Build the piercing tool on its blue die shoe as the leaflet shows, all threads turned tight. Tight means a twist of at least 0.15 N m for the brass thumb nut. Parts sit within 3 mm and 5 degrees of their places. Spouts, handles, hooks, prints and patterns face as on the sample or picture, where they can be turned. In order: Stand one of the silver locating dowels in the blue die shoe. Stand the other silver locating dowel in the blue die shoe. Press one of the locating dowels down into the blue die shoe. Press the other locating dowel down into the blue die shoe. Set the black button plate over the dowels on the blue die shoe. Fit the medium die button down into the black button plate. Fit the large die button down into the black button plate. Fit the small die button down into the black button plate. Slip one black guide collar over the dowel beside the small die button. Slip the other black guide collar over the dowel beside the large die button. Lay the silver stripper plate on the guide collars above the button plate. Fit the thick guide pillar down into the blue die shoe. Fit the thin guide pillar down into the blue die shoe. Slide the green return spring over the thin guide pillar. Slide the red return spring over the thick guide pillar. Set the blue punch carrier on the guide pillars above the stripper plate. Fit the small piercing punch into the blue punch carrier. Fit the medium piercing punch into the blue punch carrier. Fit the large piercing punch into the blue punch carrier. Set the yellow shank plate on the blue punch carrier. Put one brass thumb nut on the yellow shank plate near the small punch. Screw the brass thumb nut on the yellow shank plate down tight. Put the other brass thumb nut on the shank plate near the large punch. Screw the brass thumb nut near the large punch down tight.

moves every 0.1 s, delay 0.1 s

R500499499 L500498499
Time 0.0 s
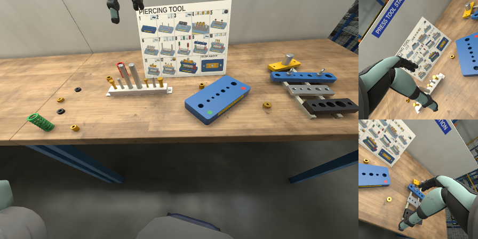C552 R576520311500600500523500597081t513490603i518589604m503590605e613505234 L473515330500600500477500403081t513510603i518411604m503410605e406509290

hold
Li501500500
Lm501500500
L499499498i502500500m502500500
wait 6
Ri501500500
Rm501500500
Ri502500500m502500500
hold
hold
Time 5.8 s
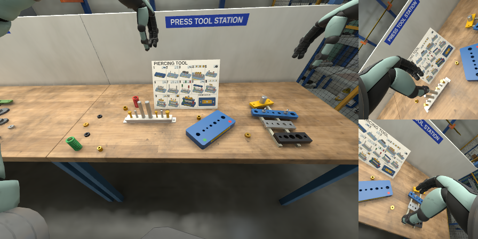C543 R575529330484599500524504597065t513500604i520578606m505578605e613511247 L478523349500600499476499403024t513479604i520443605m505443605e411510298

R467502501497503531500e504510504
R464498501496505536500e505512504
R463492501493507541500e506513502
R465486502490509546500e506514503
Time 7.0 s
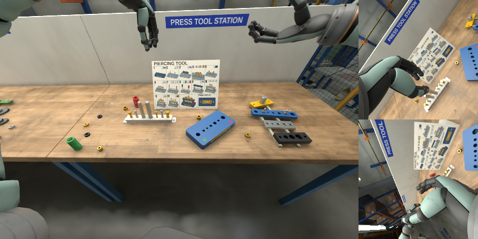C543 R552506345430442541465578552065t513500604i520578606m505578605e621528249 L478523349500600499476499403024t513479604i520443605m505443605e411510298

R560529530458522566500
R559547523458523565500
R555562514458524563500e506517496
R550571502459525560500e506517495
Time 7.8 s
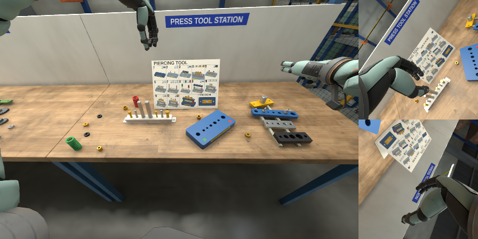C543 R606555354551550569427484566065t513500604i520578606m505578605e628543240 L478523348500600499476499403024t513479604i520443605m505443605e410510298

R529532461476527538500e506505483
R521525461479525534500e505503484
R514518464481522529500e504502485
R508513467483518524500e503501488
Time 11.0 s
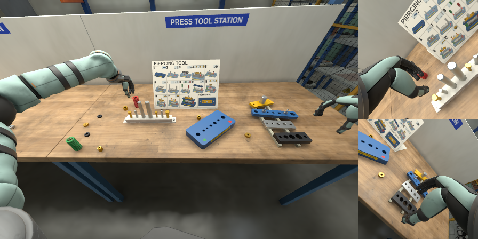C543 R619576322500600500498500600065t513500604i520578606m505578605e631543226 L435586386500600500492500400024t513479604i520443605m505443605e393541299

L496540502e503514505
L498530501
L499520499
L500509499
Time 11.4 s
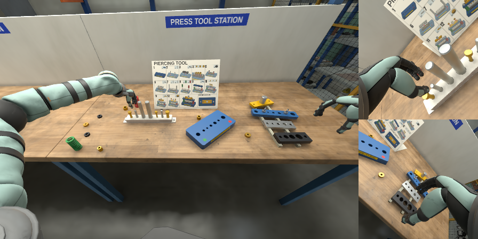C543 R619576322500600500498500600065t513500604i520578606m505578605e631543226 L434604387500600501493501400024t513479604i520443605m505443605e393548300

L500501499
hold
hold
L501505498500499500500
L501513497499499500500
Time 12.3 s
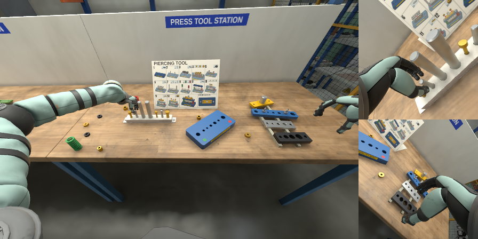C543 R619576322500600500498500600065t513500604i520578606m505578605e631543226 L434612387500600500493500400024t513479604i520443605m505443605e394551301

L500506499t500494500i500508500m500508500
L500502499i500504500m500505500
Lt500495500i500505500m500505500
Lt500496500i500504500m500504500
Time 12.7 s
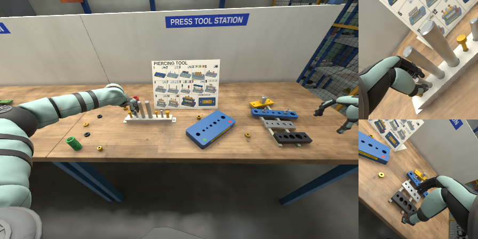C543 R619576322500600500498500600065t513500604i520578606m505578605e631543226 L434615387500600500493500400014t513474604i520448605m505448605e394553301

Lt500496500i500504500m500504500
Lt500498500i500501500m500501500
Lt500494498i499503499m500503499
Lt500493498
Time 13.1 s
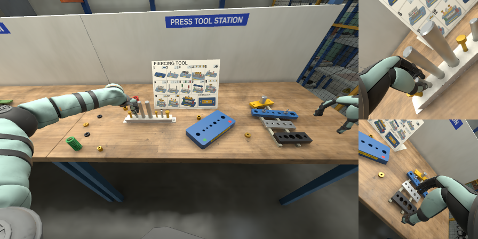C543 R619576322500600500498500600065t513500604i520578606m505578605e631543226 L434615387500600500493500400008t513471605i520451605m505451605e394553301

Lt500496499i500502500m500502499
Li500502499m500503498
L499497499t500495498i500503499m500504498
L499489499
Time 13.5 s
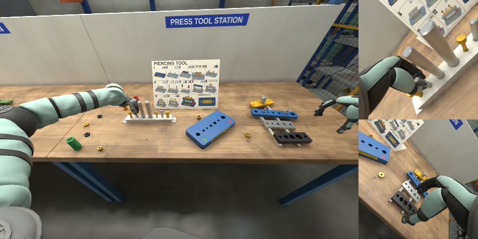C543 R619576322500600500498500600065t513500604i520578606m505578605e631543226 L434615387500600500493500400006t513470604i520452605m505451605e394553301

L500479499t500493498
L500473498i499503499m499504499
L500468498t500492498
L500464498i499504499m499505498
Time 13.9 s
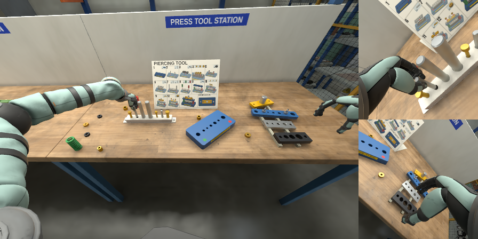C543 R619576322500600500498500600065t513500604i520578606m505578605e631543226 L434606387500600500493500400005t513470604i520452605m505451605e394550301

L500463499t501491497m500506498
L499470499m500506497
L500480499
L500489499t500491497i499504498
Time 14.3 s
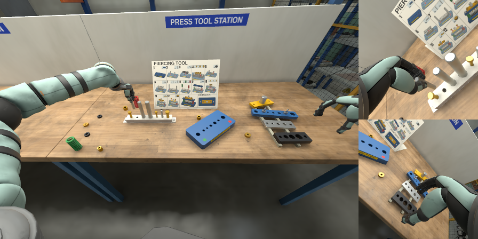C543 R619576322500600500498500600065t513500604i520578606m505578605e631543227 L434592387500600500493500400004t513469604i520453605m505452605e393544300

hold
L500498499
hold
B501500500
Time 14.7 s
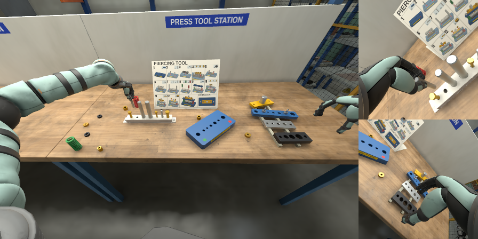C543 R619576322500600500498500600065t513500604i520578606m505578605e631543226 L434591387500600500493500400004t513469604i519453605m505452605e393544300

B509504497
B522510493
B533515490
B537516490
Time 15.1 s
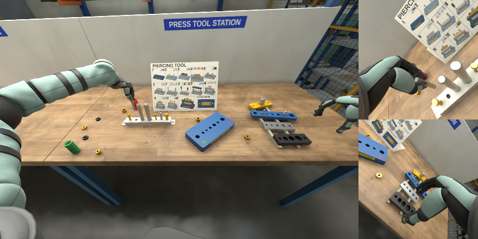C543 R619576323500600501498499600065t513500604i520578606m505578605e631544229 L434590388500600501493501400004t513469604i519453605m505452605e393544301

B531514492
B518508495
hold
hold
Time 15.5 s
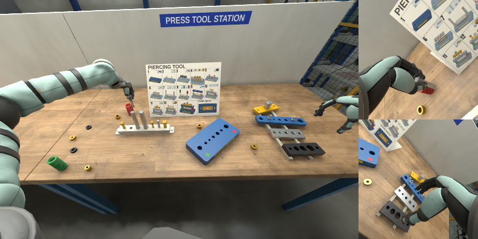C544 R618576320500600499498501600065t513500604i520578606m505578605e632542221 L434592384500600499494499400004t513469604i519453605m505452605e393543295

hold
hold
hold
hold
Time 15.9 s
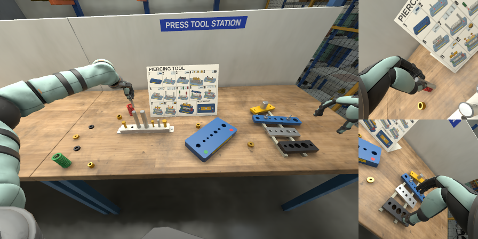C543 R619576322500600500498500600065t513500604i520578606m505578605e631544228 L434590387500600500493500400004t513469604i519453605m505452605e393544301

Lt499491497i500504499
hold
hold
L501496497
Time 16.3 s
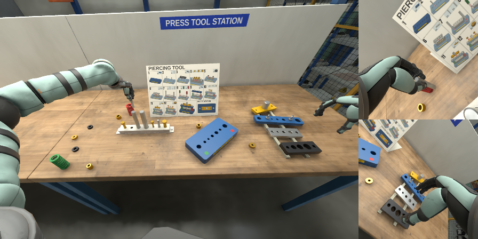C543 R618576321500600500498500600065t513500604i520578606m505578605e632543226 L434591386500600500493500400004t513469604i520453605m505452605e393544299

L507493497
L515487493500501500500
L526486486
L537487478500502500500
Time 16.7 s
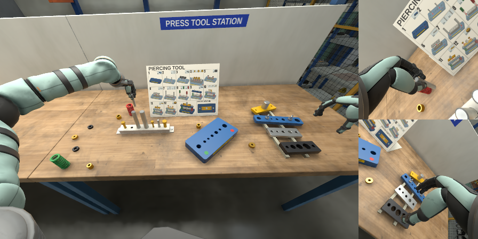C543 R619576322500600500498500600065t513500604i520578606m505578605e632543226 L441587383500600500493500400004t513469604i520453605m505452605e394542299

L543490475
L545494474500502499500
L546497475500502499500
L546499475499502500500
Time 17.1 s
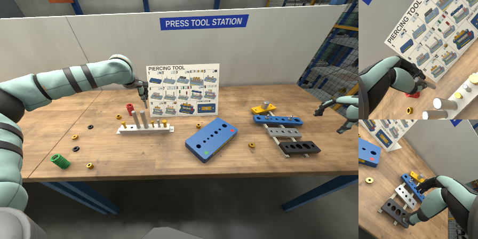C543 R619576322500600500498500600065t513500604i520578606m505578605e631543227 L458584374500600500490501401004t513469604i520453605m505452605e396540302

L546500475499503500500
L546501475
L545503474500502499500e527497515
L545504474500503499500
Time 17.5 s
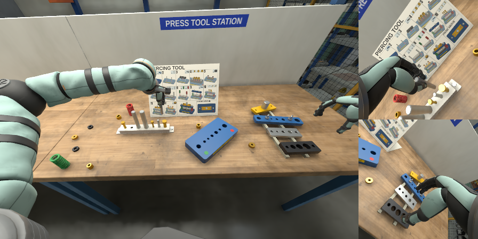C543 R618576322500600500498500600065t513500604i520578606m505578605e631543226 L479585363500600500487500401004t513469604i520453605m505452605e405540308

L545505474
L545506475500502500500
L544508476500502499500
L544510476500502499500
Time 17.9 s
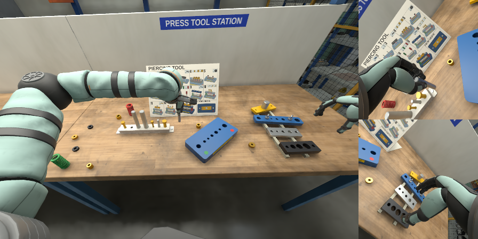C543 R618576322500600500498500600065t513500604i520578606m505578605e631543226 L500588352500600500483500401004t513469604i520453605m505452605e419539314

L543513475500503499500
L541516476
L536520480500502500500
L529522483
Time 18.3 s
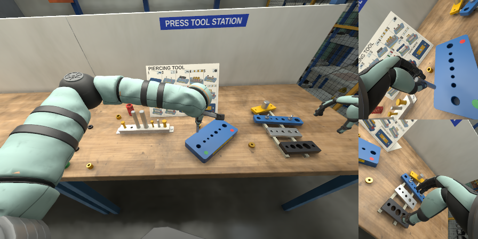C543 R618576322500600500498500600065t513500604i520578606m505578605e631543226 L519596342501600500480500402004t513469604i520453605m505452605e436541318

L517521489500501499500
L507516494
L501508498
hold
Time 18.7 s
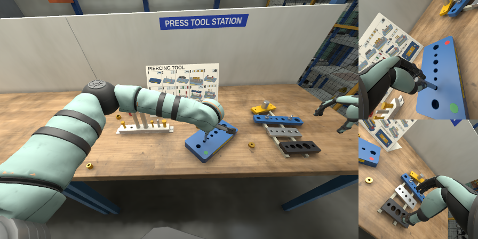C543 R618576322500600500498500600065t513500604i520578606m505578605e631543226 L526605338501600500479500402004t513469604i520453605m505452605e446547319

hold
hold
hold
hold
hold
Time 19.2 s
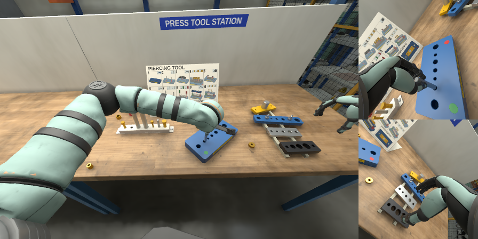C543 R618576322500600500498500600065t513500604i520578606m505578605e631543226 L526605338501600500479500402004t513469604i520453605m505452605e446548319

L497498500
hold
hold
hold
L499503499502500501500
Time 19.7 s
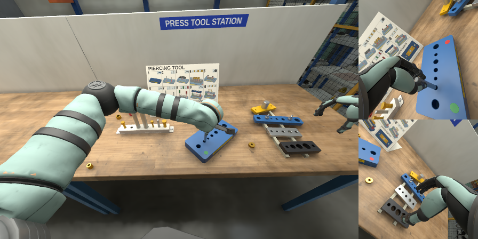C543 R618576322500600500498500600065t513500604i520578606m505578605e631543226 L526605338502600500479500402004t513469604i520453605m505452605e446548319

L499507498504500501500
L499507498
L499506499501500500500
L499504499
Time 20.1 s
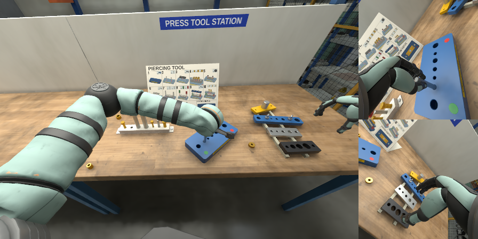C543 R618576322500600500498500600065t513500604i520578606m505578605e631543226 L526608338501600504479504402004t513469604i520453605m505452605e447549319

hold
hold
hold
Lt500496499i499502500m500503499
L498500500t500499500i500499500m500500501
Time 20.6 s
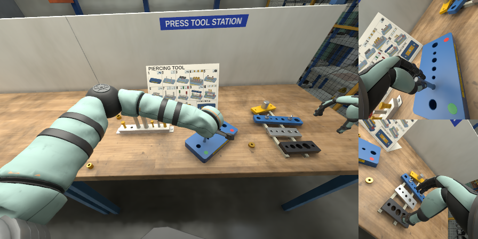C543 R618576322500600500498500600065t513500604i520578606m505578605e631543227 L526608338501600504479504402004t513469604i520454605m505452605e447550319

Lt500501500m500499500
L498499499t500502500i500498500m500498500
Lt500502500i500498500m500498500
Lt500503500i500497500m500497500
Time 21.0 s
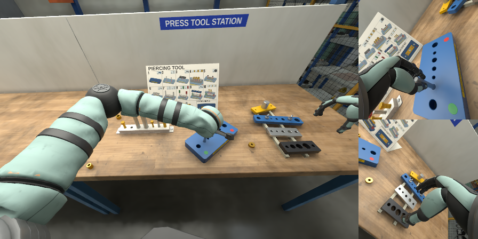C543 R618576322500600500498500600065t513500604i520578606m505578605e631543227 L526608338500600504479504402008t513471604i520452605m505450605e447550319

Lt500508500i500489500m500491500
L499498499t500509500
hold
hold
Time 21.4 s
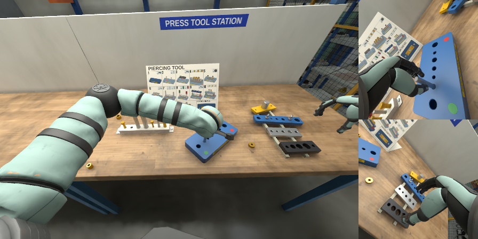C543 R618576322500600500498500600065t513500604i520578606m505578605e631543226 L526608338500600504479504402021t513477604i520444605m505443605e447550319

L496490501t500499500i500501500m500501500
L492481503t500499500
R498498499 L481478507
L469479513
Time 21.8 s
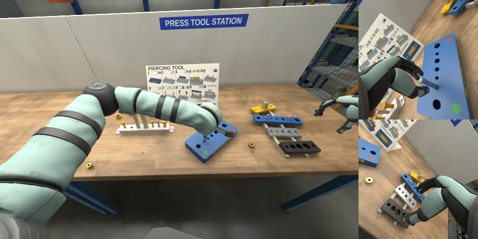C543 R618576322500600500498500600065t513500604i520578606m505578605e631543226 L524605339500600504479504402025t513479604i520442605m505442605e445547319

L461484518499500500500
L457489520
L455493521
L455496521499500500500
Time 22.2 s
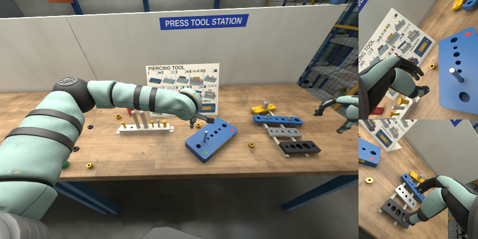C543 R618576322500600500498500600065t513500604i520578606m505578605e631543227 L509598346501600503479503402024t513479604i520442605m505442605e429544317

L456498521
L456500520499499501500
L456503520
L457505520
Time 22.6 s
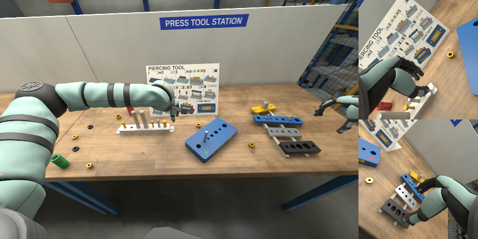C543 R618576322500600500498500600065t513500604i520578606m505578605e631543226 L489597356500600501479502402024t513479604i520442605m505442605e412544312

L461507518499500500500
L467509516
L477510511e492502495
L487510505
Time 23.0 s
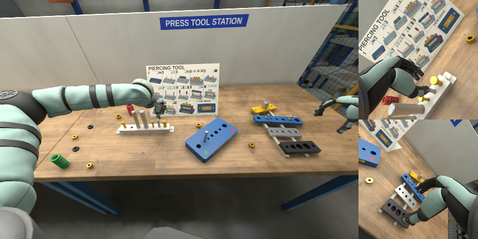C543 R618576322500600500498500600065t513500604i520578606m505578605e631543226 L472601365500600500479500402024t513479604i520442605m505442605e401546306

L495505501
hold
L499499499
hold
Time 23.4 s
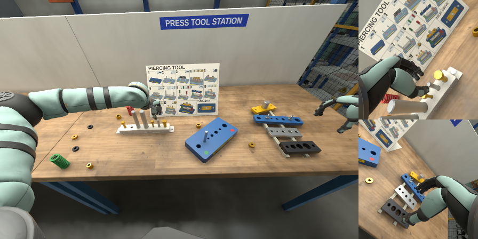C543 R618576322500600500498500600065t513500604i520578606m505578605e631543226 L469604366500600500479500402024t513479604i520442605m505442605e400547305

L500500499
L500505499
L500511499
L500515499
L500515499
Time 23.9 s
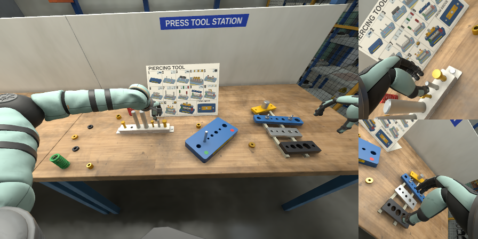C543 R618576322500600500498500600065t513500604i520578606m505578605e631543226 L469607366500600500479500402024t513479604i520442605m505442605e400548306

L500513499
L500511499t500498500i500502500m501502500
L499506499t500492500i500507500m501508500
L499502499t500497500i500502500m500501500
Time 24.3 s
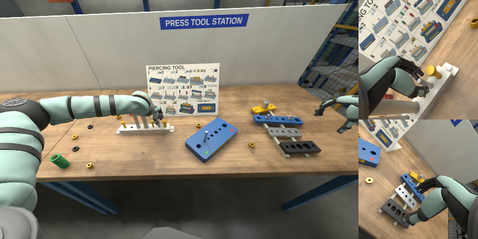C543 R618576322500600500498500600065t513500604i520578606m505578605e631543226 L469614366500600500479500402024t513479604i520443605m505443605e401552306

Lt500495499i499502500m500502499
Lt500498500i500503500m500503500
Lt500497500i500504500
Li500504500
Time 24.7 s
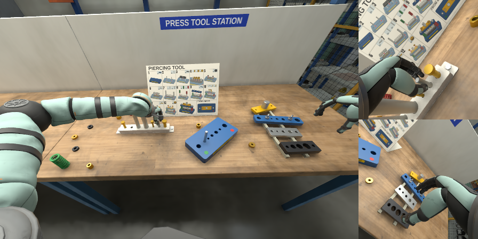C543 R618576322500600500498500600065t513500604i520578606m505578605e631543226 L469615366500600500479500402015t513474604i520446605m506447605e401552306

Lt500497500i500504500m500504500
Li500501500m500502500
Lt500494498i499503499m499504498
Lt501492498i499503499m499504498
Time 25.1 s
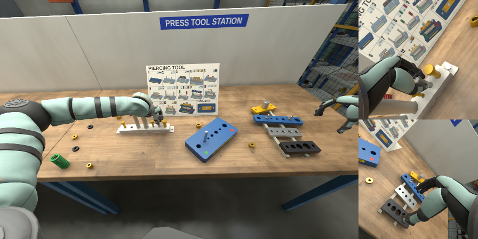C543 R618576322500600500498500600065t513500604i520578606m505578605e631543226 L469615366500600500479500402008t513471604i520451605m506451605e401552306

Lt500495499i500502500m500502499
Lt500496499i500502499m500502499
Lt500495498i500503499
L500499499t500494498i499504499m500504499
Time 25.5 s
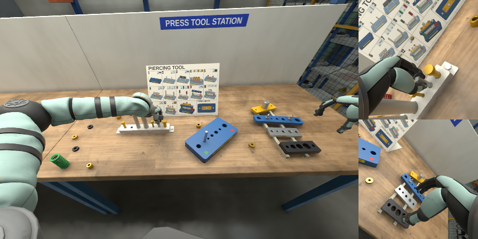C543 R618576322500600500498500600065t513500604i520578606m505578605e631543226 L469615366500600500479500402006t513470604i520451605m505452605e401552306

hold
Lt500494498i499504499
Lt500493498
hold
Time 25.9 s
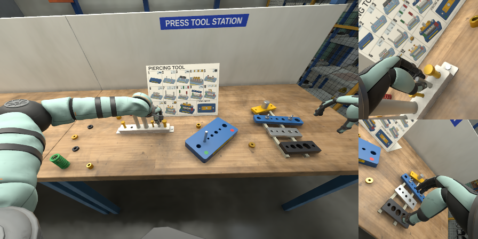C543 R618576322500600500498500600065t513500604i520578606m505578605e631543226 L469615366500600500479500402005t513470604i520452605m505452605e401552307

L500493499
L500484499
L500475498t500492497i499504498
L500468498m500504498
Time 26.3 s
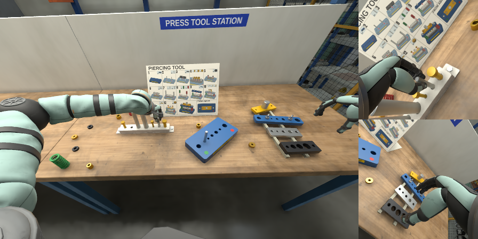C543 R618576322500600500498500600065t513500604i520578606m505578605e631543226 L469610366500600500480500402005t513470604i520452605m506452605e401551306

L506463498500501500500t501491497i499505498
L515459497m499505498
L526461496500502500500
L536469495500503499500
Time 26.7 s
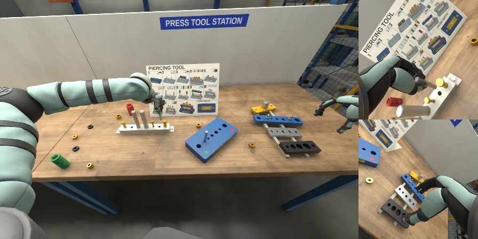C543 R618575322500600500498500600065t513500604i520578606m505578605e631543227 L476592365500600501478501403004t513469604i520452605m505453605e404542308

L543478494500503499500
L547486493500503500500e536494516
L548493493500503500500e539496515
L548499492500503499500
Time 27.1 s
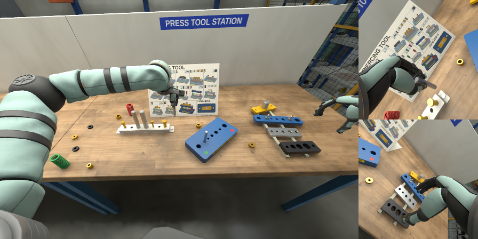C543 R618576322500600500498500600065t513500604i520578606m505578605e631543226 L494586363501600500474500404004t513469604i520452605m505453605e415540313

L548503492501503498500
L548506493501503499500
L547509493500503499500
L546511493500503499500
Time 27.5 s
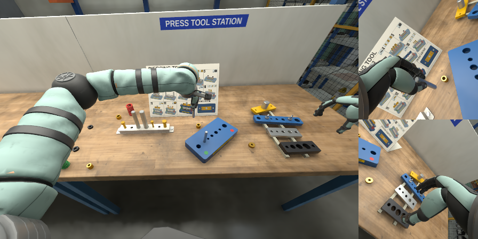C543 R618576322500600500498500600065t513500604i520578606m505578605e631543226 L519590360502600500469500405004t513469604i520452605m505453605e437542318

L545514493501503499500
L545517493501504498500
L541519494
L535520495501502499500
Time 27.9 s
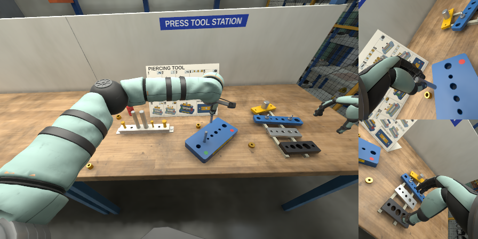C543 R618576322500600500498500600065t513500604i520578606m505578605e631543226 L537596358503600500465501406004t513469604i520452605m505453605e451546319

L526518496501502499500
L515515497
L506510499500501499500
L500504499
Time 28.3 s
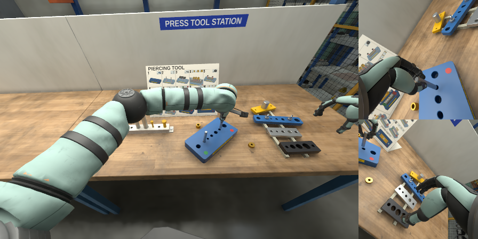C543 R618576322500600500498500600065t513500604i520578606m505578605e631543226 L547605356503600500462501407004t513469604i520452605m505453605e464553316

hold
hold
hold
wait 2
L498498500t500491497
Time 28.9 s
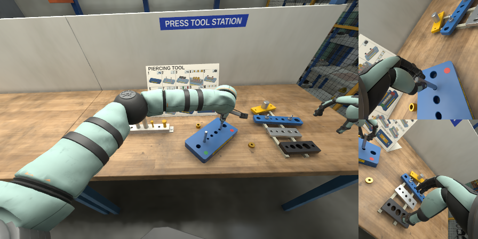C543 R618576322500600500498500600065t513500604i520578606m505578605e631543226 L547605356503600500462501407004t513469604i520452605m505453605e464554316

hold
hold
hold
L499500499503500501500
